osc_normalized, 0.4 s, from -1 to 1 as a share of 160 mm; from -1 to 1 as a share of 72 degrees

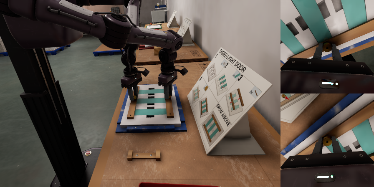R 526 32 47, 0 0 -100, -54 -84 0, 27. L 347 37 46, 0 0 -100, -54 -84 0, 27. Base. Camera 465 -772 489, -9 88 -46, 99 5 -9

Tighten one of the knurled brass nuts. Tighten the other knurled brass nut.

[0.001, -0.004, 0.000, -0.004, 0.002, -0.693, 0.75, -0.002, -0.001, -0.001, 0.004, 0.001, -0.692, 0.74, 0.000, 0.000, 0.000]
